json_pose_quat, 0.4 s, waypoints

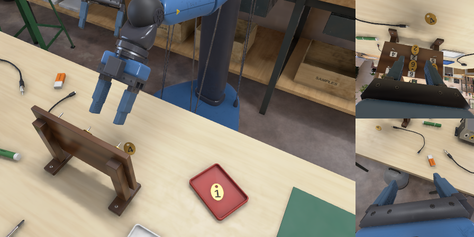R 491 -51 111, 66 26 -71, 57 -79 24, 94. L 713 251 132, 74 13 -66, -18 98 0, 54. Base. Camera 918 618 574, -50 -42 -76, -64 77 0
{"right": {"position": [0.491, -0.051, 0.111], "rotation": [0.007, -0.864, -0.327, -0.383], "gripper": 0.094}, "left": {"position": [0.713, 0.251, 0.132], "rotation": [0.411, -0.080, 0.907, 0.037], "gripper": 0.054}, "base": [0.000, 0.000, 0.000]}

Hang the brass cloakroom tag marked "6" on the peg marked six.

{"left": {"position": [0.685, 0.245, 0.139], "gripper": 0.094}}
